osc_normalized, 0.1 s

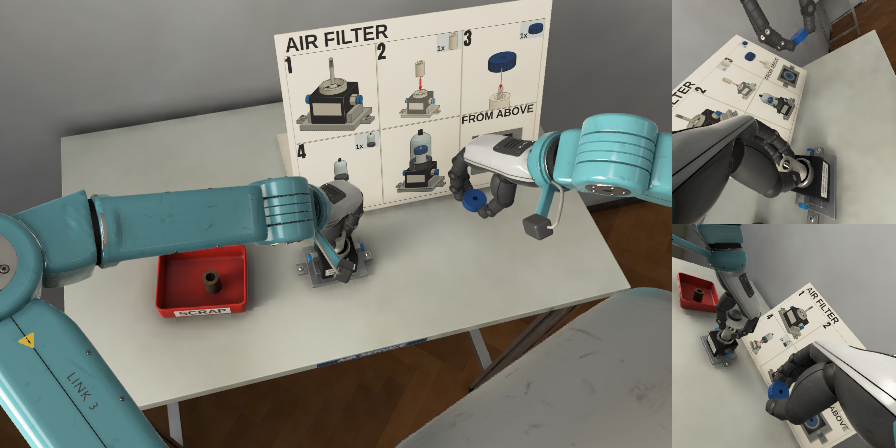R 518 -66 183, 0 0 -100, 82 57 0, 22, tips 15 27 124, 24 63 125, 6 65 125. L 518 113 90, 0 0 -100, -82 58 0, 16, tips 16 -31 124, 24 -63 125, 6 -62 125. Base. Camera 127 166 799, 50 -6 -86, -5 -100 5

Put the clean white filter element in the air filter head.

[0.000, 0.000, 0.000, 0.000, 0.000, 0.000, 0.85, 0.000, 0.000, 0.000, 0.000, 0.000, 0.000, 0.000, 0.000, 0.000, 0.000, 0.000, 0.000, 0.000, 0.000, 0.000, 0.97, 0.000, 0.000, 0.000, 0.000, 0.000, 0.000, 0.000, 0.000, 0.000, 0.000, 0.000, 0.000]
